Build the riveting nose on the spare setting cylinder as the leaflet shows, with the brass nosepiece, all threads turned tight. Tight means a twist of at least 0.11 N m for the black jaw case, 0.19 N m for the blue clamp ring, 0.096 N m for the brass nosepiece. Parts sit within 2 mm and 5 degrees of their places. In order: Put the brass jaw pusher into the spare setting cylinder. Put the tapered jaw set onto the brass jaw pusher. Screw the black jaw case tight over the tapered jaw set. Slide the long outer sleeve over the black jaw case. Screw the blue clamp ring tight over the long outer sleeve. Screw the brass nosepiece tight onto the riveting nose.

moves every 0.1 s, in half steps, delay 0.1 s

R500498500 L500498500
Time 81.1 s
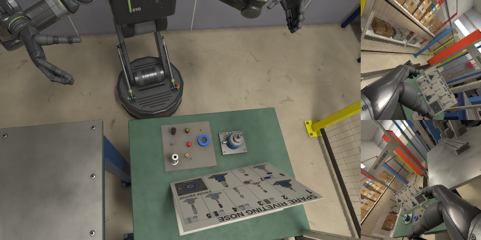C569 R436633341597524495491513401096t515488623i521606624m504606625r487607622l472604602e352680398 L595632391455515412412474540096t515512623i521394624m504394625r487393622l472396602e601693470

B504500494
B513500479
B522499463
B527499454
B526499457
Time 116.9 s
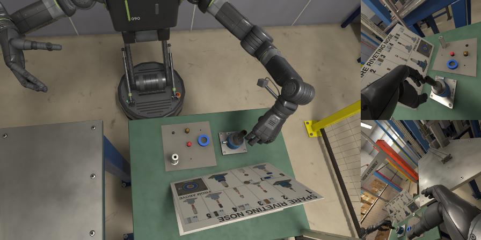C569 R422633335595524481477513403096t515488623i521606624m504606625r487607622l472604602e346680404 L580691308500600500558500582024t514473624i523433626m506434625r490460566l478460559e588670397

L433500559502496500500i501504499
L447498510502496500500
L463500454502496502500m501506499
L504498444500496502500m500501500
L550500467500494500500
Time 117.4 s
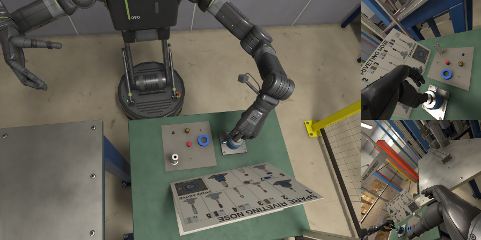C569 R422633336595524481477513403096t515488623i521606624m504606625r487607622l472604602e346680404 L567691309499600500555500584024t515473625i524434625m506434625r490460566l478460559e589673399

L562498467500494500500
L557498460498494500500t494500500
L561498495498496500500t491494499
L554500542500496498500t495494499
L506498551500494498500t499498499
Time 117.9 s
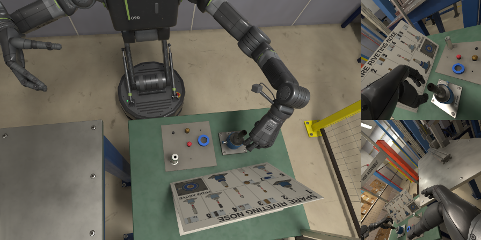C569 R421633335595524481477513404096t515488623i521606624m504606625r487607622l472604602e346680404 L580691304499600501551500586025t516474625i524434625m506434625r490460566l478460559e584668394

L448498537498494500500
L425498542t501500500e526524535
L428500552502498502500
L447496506502496500500
L467498450502494500500m501506498
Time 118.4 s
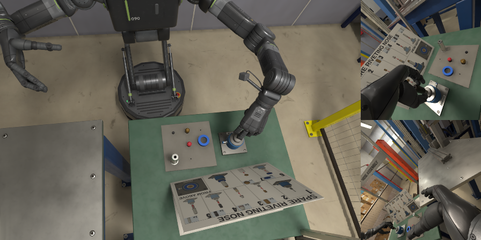C569 R422633335595524481477513403096t515488623i521606624m504606625r487607622l472604602e346680404 L570691315500600500547500588025t515472624i524434625m506431626r490460566l478460559e593674404

L510498447m501501500
L551502473500496500500
L567498473498494500500
L564498465498494500500
L564500501498494500500t488495499
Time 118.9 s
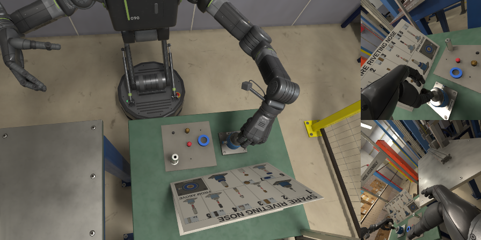C569 R421633335595524481477513403096t515488623i521606624m504606625r487607622l472604602e346680404 L575691305500600501543500590032t524481626i524434625m507433625r490460566l478460559e588672397

L549502546500496500500t493493499
L501500548500494500500t499498500
L449496523t501500500
L443496502500498500500
Li501501500
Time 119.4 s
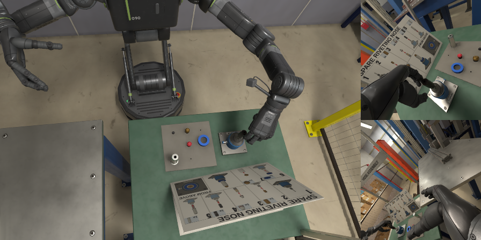C569 R422633335595524481477513403096t515488623i521606624m504606625r487607622l472604602e346680404 L577692309499600500539501592025t515472624i523431626m507433625r490460566l478460559e592673402

Li500502500
hold
hold
hold
L476498532498498500500
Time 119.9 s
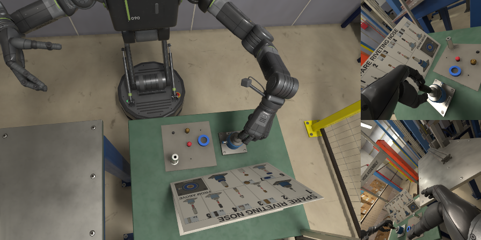C569 R422633335595524481477513403096t515488623i521606624m504606625r487607622l472604602e346680404 L575692309499600500540500592024t515473624i524434626m507433625r490460566l478460559e591674401

L456496550498496498500e528510537
L453498507500496498500
L471498449500494500500m499504499
L510500445
L551500477500494500500
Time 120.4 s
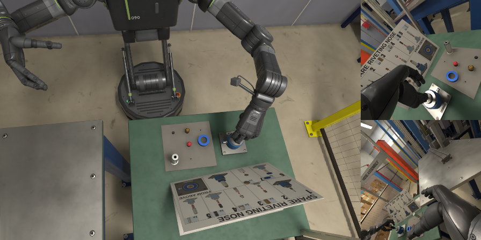C569 R422633335595524481477513403096t515488623i521606624m504606625r487607622l472604602e346680404 L567691308500600500536500593024t515473624i524434626m506434625r490460566l478460559e590674401

L568498481500494500500
L568498469498494500500t495501500
L568498503498494498500t487498500m500499500
L553500548t489489498
L501502550500496500500t497496499
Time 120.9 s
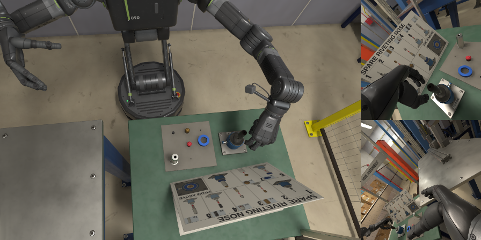C569 R422633335595524481477513403096t515488623i521606624m504606625r487607622l472604602e346680404 L581691306500600500532500595026t515475625i524434626m506434625r490460566l478460559e588671398

L445496524500494500500t500499500
L417494525500494500500t502500500
L415498537e512510517
L446498498500496500500
L476498447500496500500m501506498
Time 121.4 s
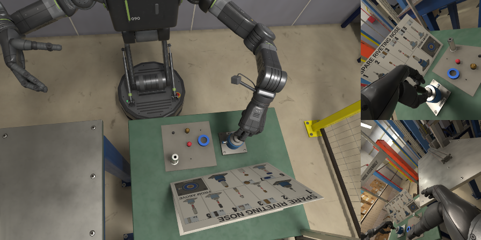C569 R422633335595524481477513403096t515488623i521606624m504606625r487607622l472604602e346680404 L569692314501600500528500596025t515472624i524434626m506431626r490460566l478460559e594675405

L518498448500496502500
L554502484500494500500m500501500
L570498487500494500500
L569498475500494500500t495501500
L567500509498494498500t488498500
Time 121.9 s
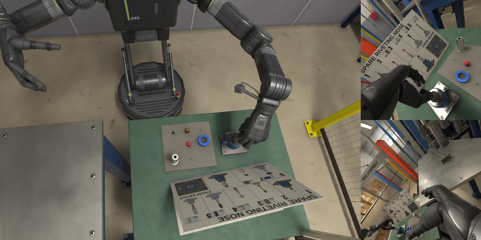C569 R421633335595524481477513403096t515488623i521606624m504606625r487607622l472604602e346680404 L574691305500600500524500597032t527480625i524434626m506434625r490460566l478460559e590673399

L549502552498496500500t489489499
L497500550500496500500t498497500
L444496518500496500500
L414496517500494500500t502500500
L412498529e505508509
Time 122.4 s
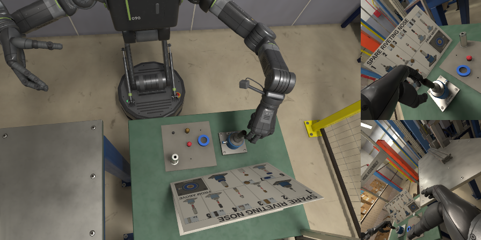C569 R422633335595524481477513403096t515488623i521606624m504606625r487607622l472604602e346680404 L577692310500600499519501598026t514473625i523430626m506434625r490460566l478460559e594674404

L444498494500496500500m500501500
L482498446502496500500
L524498450502494500500
L556500488500494500500
L571500496498494500500
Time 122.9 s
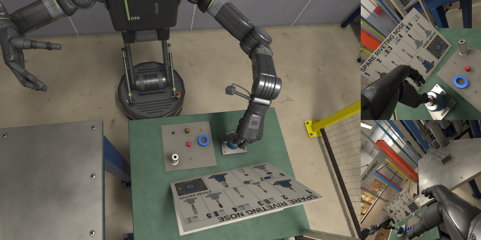C569 R421633335595524481477513404096t515488623i521606624m504606625r487607622l472604602e346680404 L569692305500600501516499599024t516472625i524434626m506434626r490460566l478460559e589673399

L572498482t495501500
L567500513500494500500t491497500
L542500555500494500500t490490498
L491500549t498497499
L442496514498496500500
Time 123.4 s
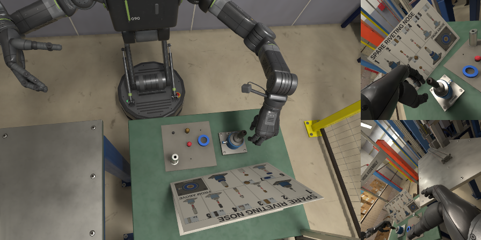C569 R422633334595524481477513403096t515488623i521606624m504606625r487607622l472604602e346680404 L583692311500600500511500599024t514473624i524434626m506434626r490460566l478460559e593673404

L413496508500496500500t502501500e491504491
L409498520500496500500e496504498
L445498486500496500500e481496476
L486498442500496500500m500506498
L529498453500496500500m500501499
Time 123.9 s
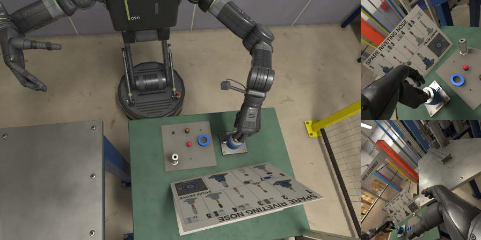C569 R421633335595524481477513403096t515488623i521606624m504606625r487607622l472604602e346680404 L567692309500600499507501600025t515473624i524434626m506433626r490460566l478460559e593675403

L557500496500494500500
L572498502500494500500
L576498490500494500500t496500500
L564498519498494500500
L534500560498496500500t493490499
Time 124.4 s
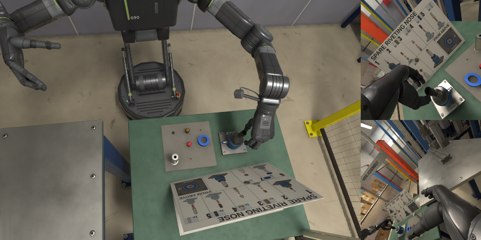C569 R421633336595524481477513403096t515488623i521606624m504606625r487607622l472604602e346680404 L580691305500600500503500600028t517477625i524434626m506434625r490460566l478460559e590673400

L485500547500496500500t498498500
L447498504500496500500t500499500
L446496480t501501500
L467498486
hold
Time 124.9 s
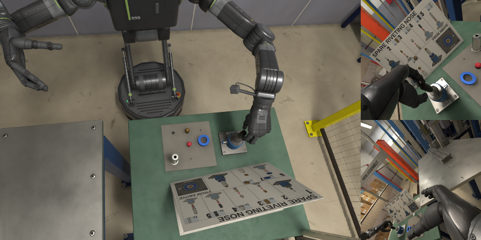C569 R422633335595524481477513403096t515488623i521606624m504606625r487607622l472604602e346680404 L575692309500600500500500600024t515472624i523433626m506434625r490460566l478460559e593675404

hold
hold
L502498502
L496498504500498500500
L466498520500496500500
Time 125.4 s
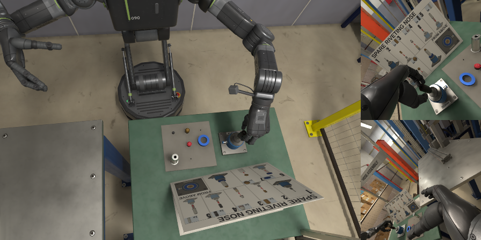C569 R422633335595524481477513403096t515488623i521606624m504606625r487607622l472604602e346680404 L574692309500600500500500600024t515473624i524434626m506434625r490460566l478460559e592675403

L441498528502496500500e504502504
L457498485502496500500
L495498439500494500500m500506499
L533498455m500501500
L556500502500496500500
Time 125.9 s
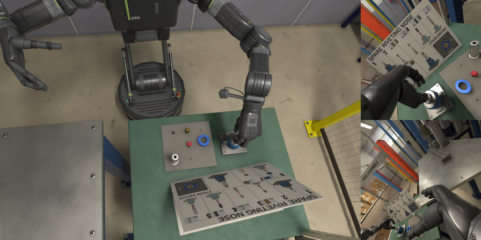C569 R421633335595524481477513403096t515488623i521606624m504606625r487607622l472604602e346680404 L568692305500600500495500600024t515473624i524434626m506434625r490460566l478460559e589674399

L571498512500494500500
L577498498500494500500
L565498529500494498500t490503501
L547500567498494498500
L501502546498494500500t482491498
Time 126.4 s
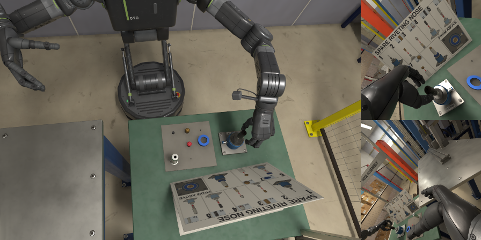C569 R420633335595524481477513404096t515488623i521606624m504606625r487607622l472604602e346680404 L580692308501600501491499600029t521478625i524434626m506434625r490460566l478460559e591673401

L446500498500496502500t495497499
L409496488502496500500t499499500e475498469
L407496504500496500500
L448496478500496498500t502500500i500503499
L500498442500496500500m500505499
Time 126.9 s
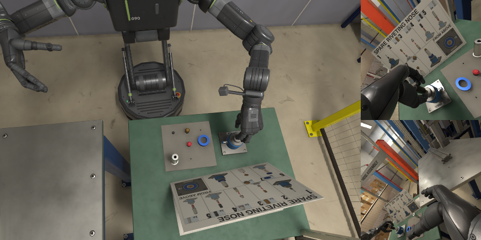C569 R421633334595524481477513404096t515488623i521606624m504606625r487607622l472604602e347680404 L567692311500600500487500599026t514473625i524434626m506432626r490460566l478460559e592675403

L541498460500494500500m500501500
L557500508500494500500i500499500
L570498518
L576498504500494500500
L563498533t490502501
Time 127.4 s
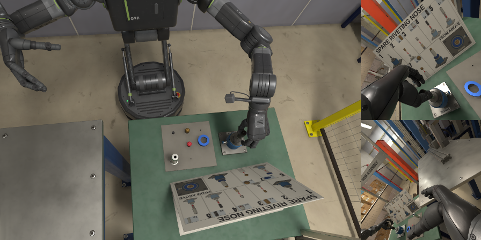C569 R421633335595524481477513404096t515488623i521606624m504606625r487607622l472604602e346680404 L575692305499600500484500599025t530474624i524434625m506434625r490460566l478460559e590674400

L541500571500494498500t482497500e548506561
L501500544498496500500t480491499
L453500489t495497499
L447496466t500499500
hold
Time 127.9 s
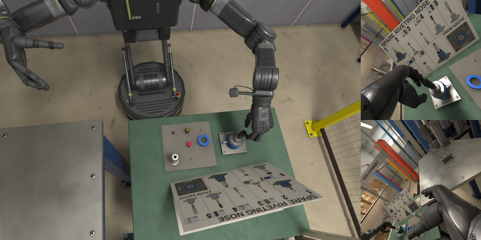C569 R423632335595524481477513403096t515488623i521606624m504606625r487607622l472604602e347680404 L577692310500600500480500598024t513472624i523433625m506434625r490460566l478460559e594674405

L494498497t502500500
Lt501500500
hold
hold
Lt500497500i500503500m500503500
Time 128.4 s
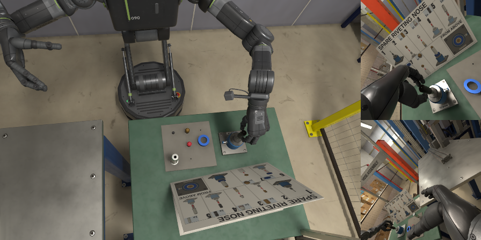C569 R422633335595524481477513403096t515488623i521606624m504606625r487607622l472604602e346680404 L574692309500600500480500598024t515472624i524433625m506434625r490460566l478460559e591674402

Lt500495500i500505500m500505500
Li500505500m500505500
Lt500501500i500505500m500505500
Li500505500m500505500
Li500501500m500505500
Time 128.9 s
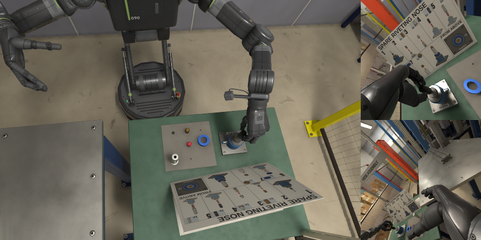C569 R422633335595524481477513403096t515488623i521606624m504606625r487607622l472604602e346680404 L574692309500600500480500598017t514471625i524439626m506440626r490460566l478460559e591674402

Lt501498499i500502499m500501499
Lt502486497i499506498m500505497r500500499l501500499
Lt502477493i498511496m500509495r500500497l501500497
Lt502477493i498511496m499510495
L500496502500502500500i498512496m499510495r500500497
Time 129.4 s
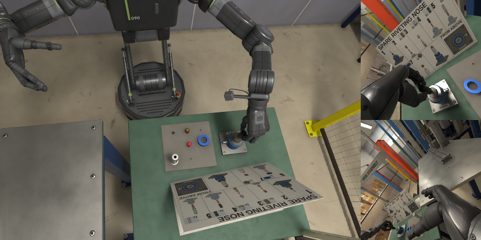C569 R422633335595524481477513403096t515488623i521606624m504606625r487607622l472604602e346680404 L574692309500600500480500598013t514469624i524440625m507442625r490460564l479460557e591674402

L500496502500514500500r500500497l500500498
L502496502500530500500l500500498
L502498502500538500500r500500497l500499498
L502498502500540500500
L500496502500540500500i497513495m500508496r500499497l500499498
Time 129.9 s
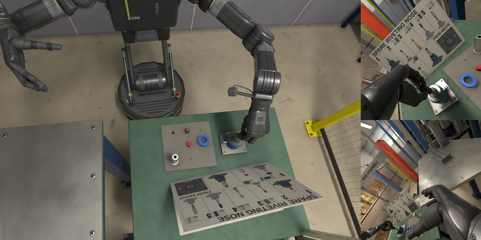C569 R422633335595524481477513403096t515488623i521606624m504606625r487607622l472604602e346680404 L574692309500600500499500600012t516468624i524440626m506444624r490460560l479460554e592674402

L500496502498540500500
L500496502498540502500t498478492i497514495l500499498
L498496504500540502500t497475490i497516494m500508496r499499498l500499498
L498496504500540500500t497472488i497518493m500509495
L498496504500538500500t497472488i497519492m500510495r500499499
